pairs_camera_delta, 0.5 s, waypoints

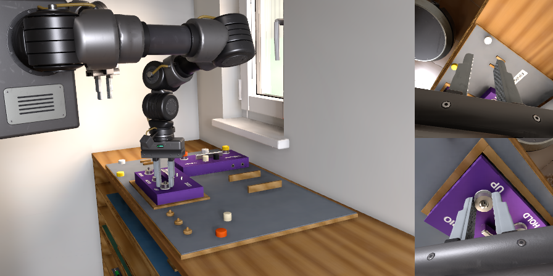R -115 120 1173, 4 98 21, -99 0 15, 24. L -368 -152 1549, 4 98 21, 69 -17 71, 30. Base. Camera 420, -4 -98 -21

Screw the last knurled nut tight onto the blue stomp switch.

R: position x=+0 y=+0 z=+0 rotation rx=-1.8 ry=-52.9 rz=-10.8 grip=+15 | L: position x=+0 y=+0 z=+0 | base forward=+0 left=+0 turn_left=+0.0
